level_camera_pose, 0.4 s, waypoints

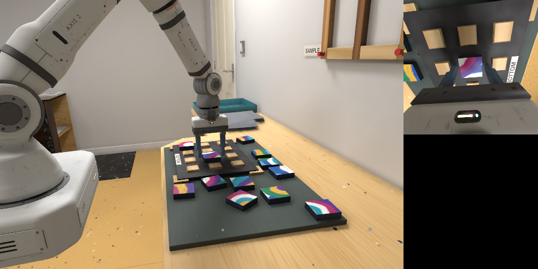R 14 309 828, 0 100 0, -99 0 -15, 66. Base. Camera 1156, -2 28 96, 100 6 0
R503577457500600500401500485066 B500500500

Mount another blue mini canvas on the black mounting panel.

R512567445500600500401500486066
